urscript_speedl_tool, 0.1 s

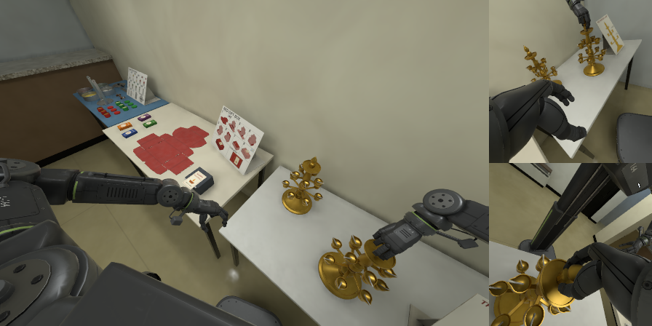R 417 538 151, 0 100 0, -91 0 -42, 22, tips 13 20 104, 20 54 105, 6 55 105, -8 34 53, -18 33 48. L -102 559 238, 13 94 -32, -93 0 -37, 50, tips 13 -8 105, 20 -70 105, 5 -71 105, -8 -34 55, -18 -33 50. Base. Camera 1583, 0 72 70, 100 0 0

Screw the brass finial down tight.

speedl(in_tool([0.000, 0.000, 0.000, 0.08, 0.03, 1.92]), a=5) # right
rq_move(234) # right
set_thumb([0.000, 0.000, 0.000]) # right
set_index([0.000, 0.000, 0.000]) # right
set_middle([0.000, 0.000, 0.000]) # right
set_ring([0.000, 0.000, -0.013]) # right
set_little([0.005, 0.000, -0.015]) # right
speedl(in_tool([0.000, 0.000, 0.000, 0.00, 0.00, 0.00]), a=5) # left
rq_move(97) # left
set_thumb([0.000, 0.000, 0.000]) # left
set_index([0.000, 0.000, 0.000]) # left
set_middle([0.000, 0.000, 0.000]) # left
set_ring([0.000, 0.000, 0.000]) # left
set_little([0.000, 0.000, 0.000]) # left
set_base([0.000, 0.000, 0.00])
